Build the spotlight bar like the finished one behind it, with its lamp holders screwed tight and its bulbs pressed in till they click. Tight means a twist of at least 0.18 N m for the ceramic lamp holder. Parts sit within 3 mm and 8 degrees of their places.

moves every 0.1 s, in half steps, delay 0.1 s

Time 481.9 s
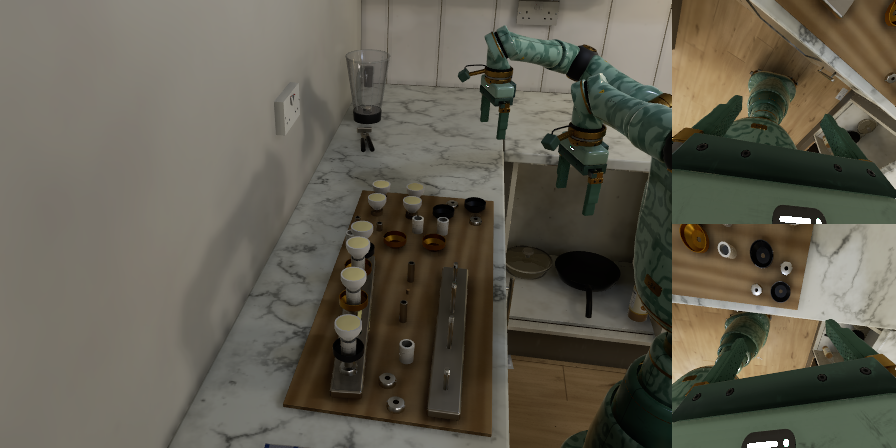C530 R598666652500600500485500599110e659633684 L619663553499600501485499599110e634605481

hold
B501500499
B504499496
R500500500 L500500500 B508497491
B511496487
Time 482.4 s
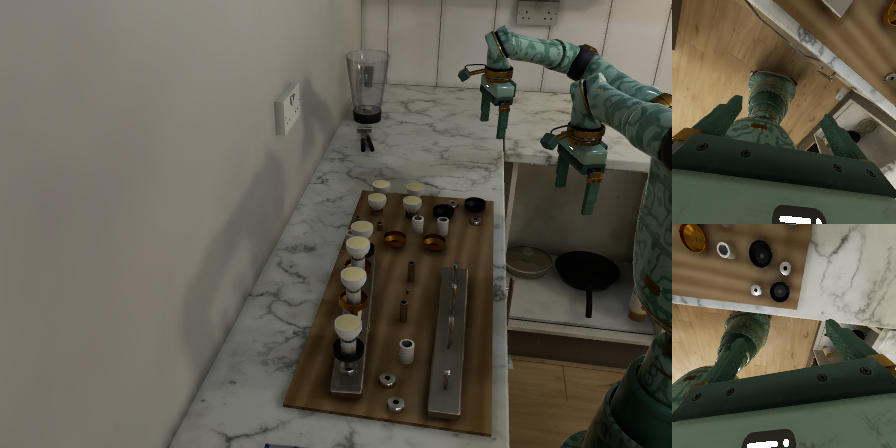C530 R598666652500600500485500599110e659633685 L618663553499600501485499599110e633605482

L499500501 B515496484
B518495480
B521493477
B523492475
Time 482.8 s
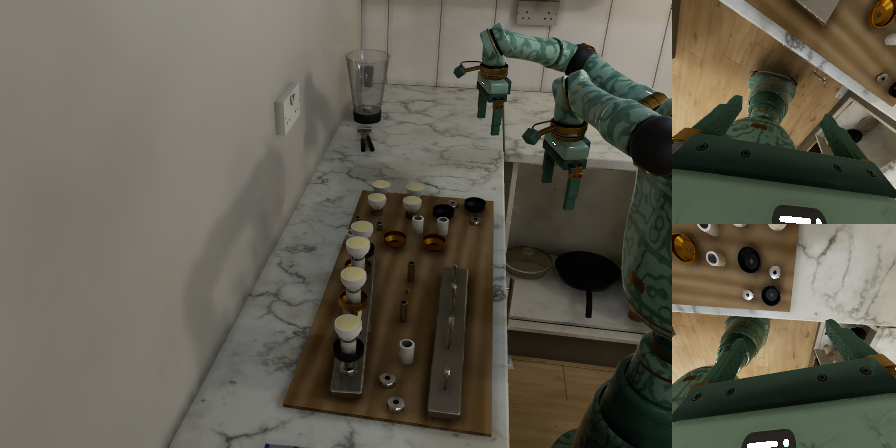C530 R596666660500600500491500600110e659633688 L611663560499600501491499600110e623605486

B525492472
B526491470
B528491469
B528491469
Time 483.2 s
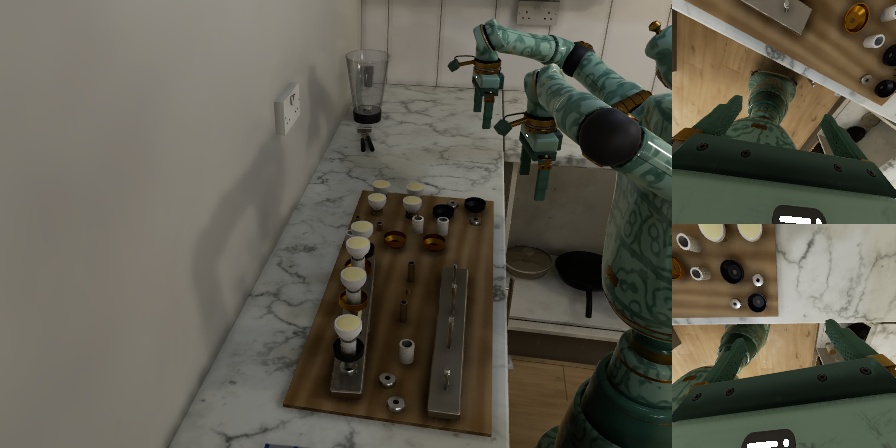C530 R594666672500600500500500600110e660633693 L600663571499600501500499600110e606605496

B528491469
B527491470
B526491471
B525492472
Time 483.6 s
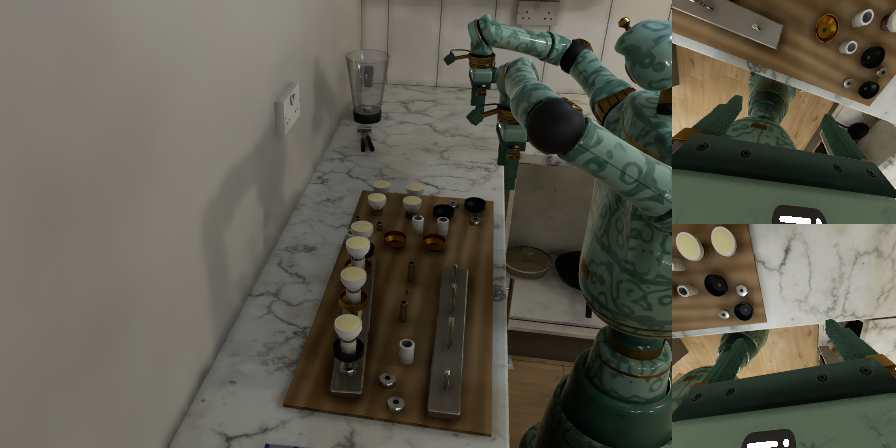C530 R593666684500600500509500600110e661633700 L589663583500600501510499600110e589605508

R501498499 B523493475
B520494478
B518494481
B515495484
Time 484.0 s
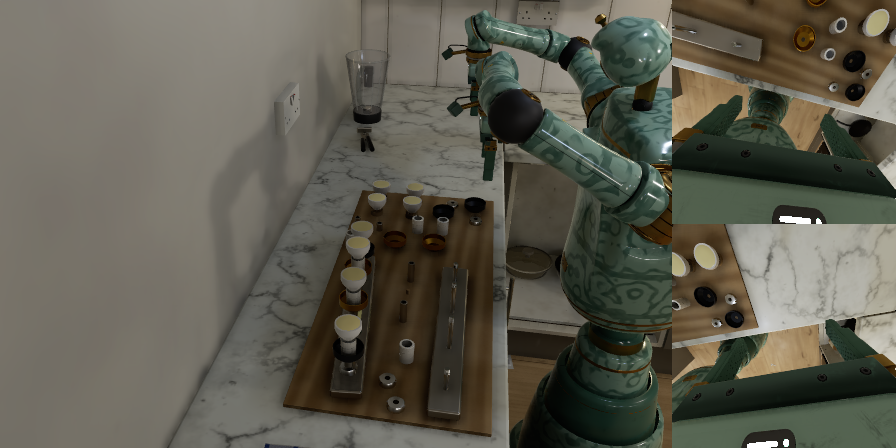C530 R593666694500600500517500599110e662633705 L582663593500600501517499599110e575605519

B511497488
B507498492
B503499496
hold
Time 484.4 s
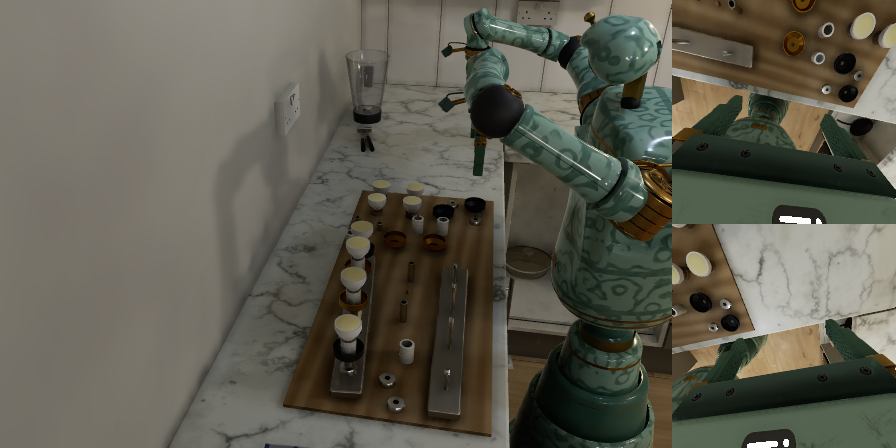C530 R593666698500600500520500598110e662633707 L578663598500600501520499598110e568605526

hold
hold
hold
R494512480500496500460 L490504476500498500460
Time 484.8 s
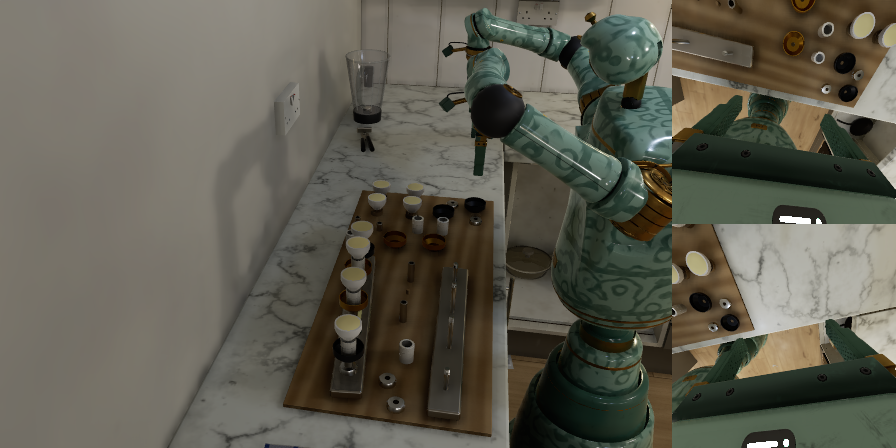C530 R593666698500600500520500598110e662633707 L579663598500600501520499598110e568605526

R486526459500492500460e484504502 L480510451500496500460
R477536440500490500460e479504502 L471514429500494500460
R473542430500486500480 L464518416500494500480
R470548424500484500500 L461520408500494500500
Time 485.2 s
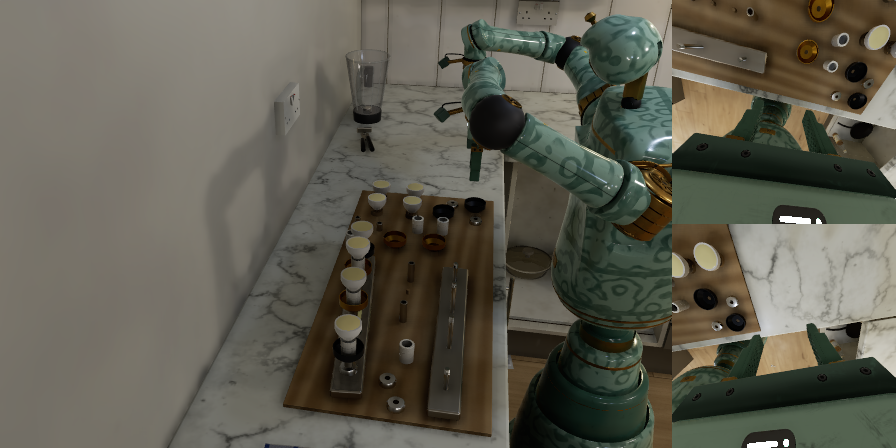C530 R589673688501600500514500599050e659633707 L573666587499600501517499599050e566606516

R468552420499484501500 L460518403499492499500
R470556419499484501500 L461520402499492499500
R470560421500484503500 L460520403499492501500
R471566429500482503500 L458520402499492501500e515534409
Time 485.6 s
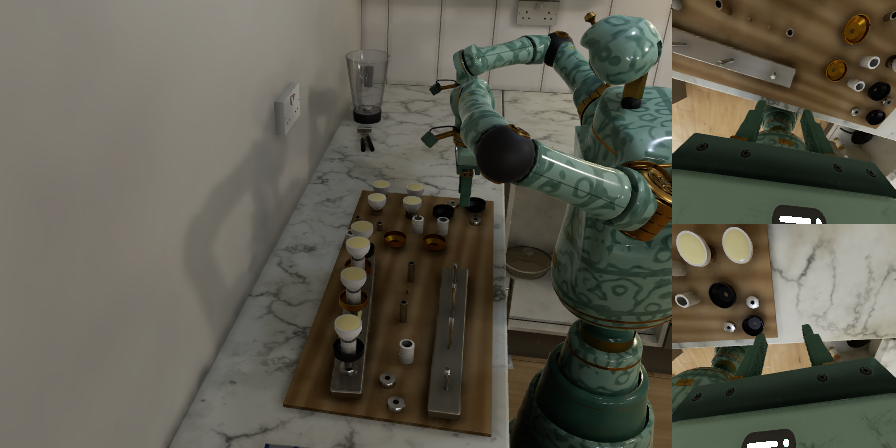C530 R583685671501600500501500600050e649630706 L564670565499600501511499599050e565611494

R474572437499482501500 L458520402499492499500e519540410
R479582447499484501500 L460520403499492499500
R485588458499486501500 L460520403497492500500
R491578475499486501500 L460520403499492501500
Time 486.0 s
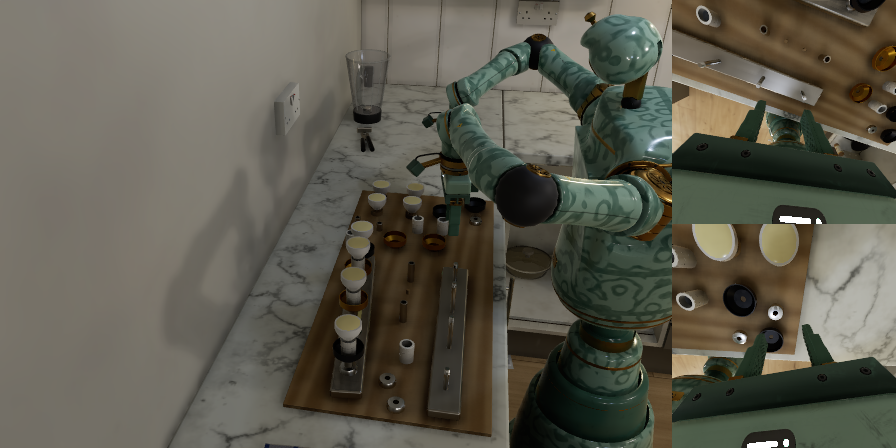C530 R578703658500600500488500599050e635630703 L555675544500600501505499600050e570619474

R495562487499488501500 L460520403499492501500
R500544494 L458520402499492501500
R501528499501496501500 L457520403499492501500
R501514501 L457520403497492500500
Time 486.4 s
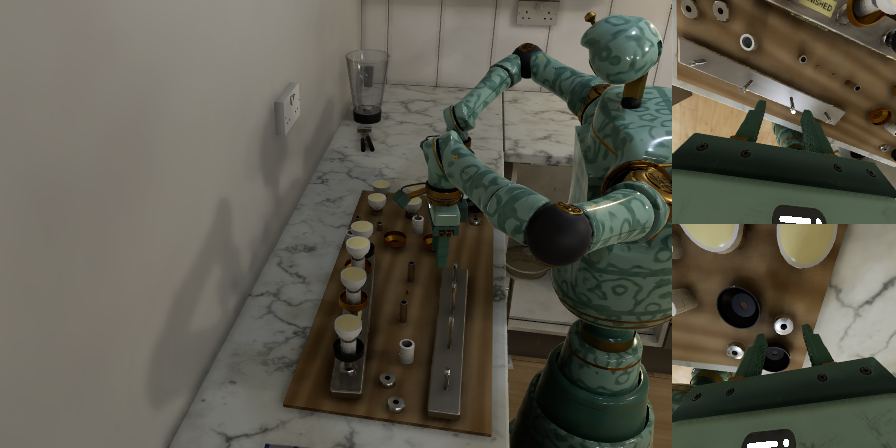C530 R577715655500600499481501598050e629636702 L545680522499600501499499600050e579627459

L458520402499492499500
R500502500 L458520402500492500500
R500500500 L458520402499492501500
L458522405499492501500
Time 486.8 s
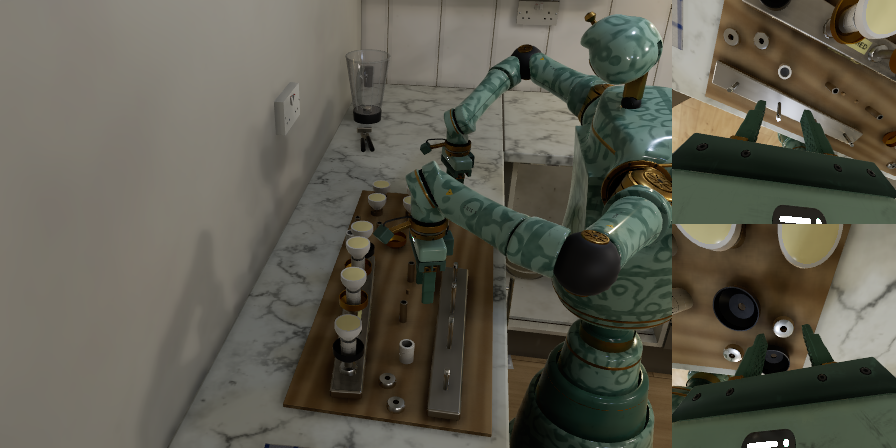C530 R577717655500600499480501598050e628637702 L536684500500600501493499600050e587634450

L458528408499492501500
L460542412499492501500
L464556419499492501500
L470572433499492501500
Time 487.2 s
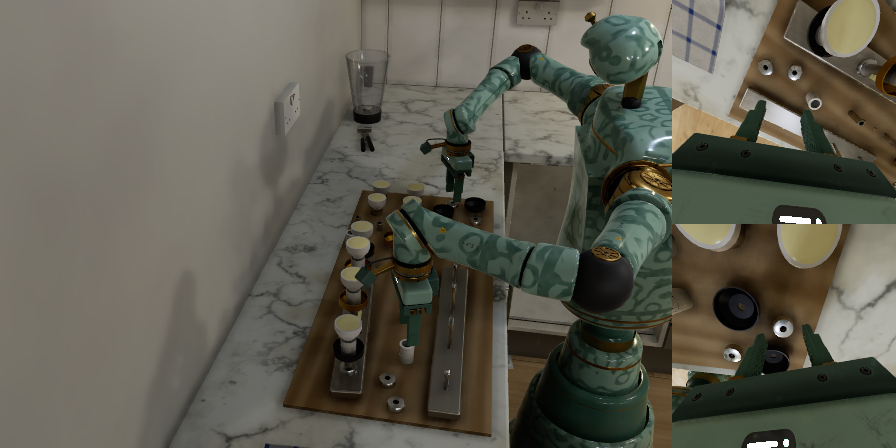C530 R577717655500600499480501598050e628637702 L527693480500600501487499599050e591639446

L476582450499494501500
L484578471499494501500
L491566486499494501500
L496546496
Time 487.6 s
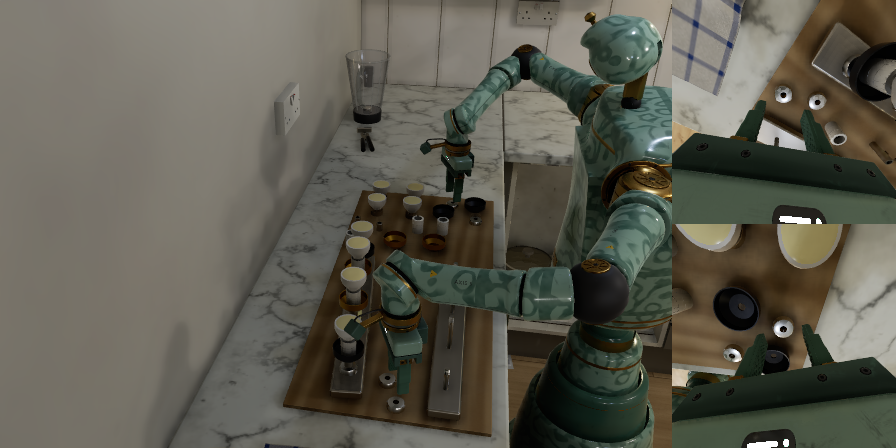C530 R577717655500600499480501598050e628637702 L522710470500600500482500598050e591644446

L499528499500498503500
L500514500
L501506501
hold
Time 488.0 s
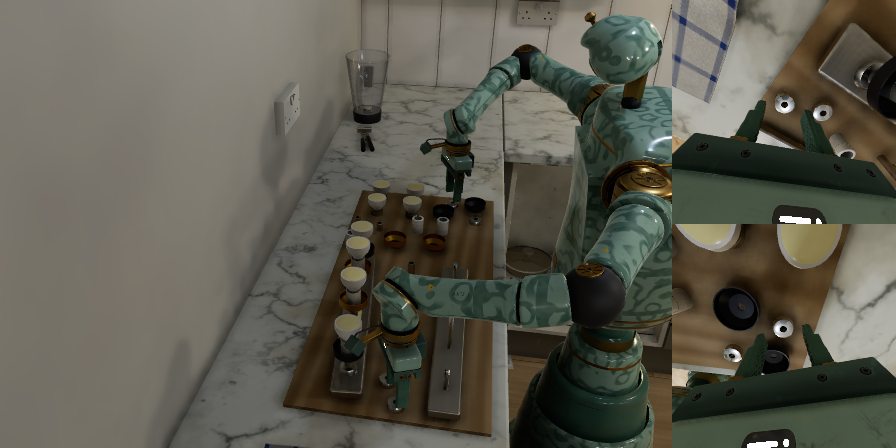C530 R577717655500600499480501598050e628637702 L522716470499600500480500598050e590646446

hold
L500498500
hold
L500498500
hold
L500498500
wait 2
R500516500 L500514500
R499532499 L500530500
